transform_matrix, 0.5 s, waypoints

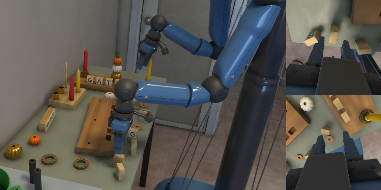R 357 -252 192, 20 -17 -97, -65 -76 0, 42. L 516 254 93, 0 0 -100, -41 -91 0, 40. Base. Camera 685 1208 803, -21 -86 -46, -98 18 11
right matrix: 0.731 -0.654 0.198 0.357 -0.633 -0.757 -0.165 -0.252 0.257 -0.004 -0.966 0.192; gripper: 0.042
left matrix: 0.910 -0.414 0.001 0.516 -0.414 -0.910 -0.003 0.254 0.003 0.002 -1.000 0.093; gripper: 0.040
base: 0.000 0.000 0.000

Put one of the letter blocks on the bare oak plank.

right matrix: 0.731 -0.654 0.197 0.357 -0.633 -0.757 -0.165 -0.252 0.257 -0.004 -0.966 0.192
left matrix: 0.913 -0.409 0.006 0.515 -0.409 -0.913 0.005 0.254 0.004 -0.007 -1.000 0.051; gripper: 0.015
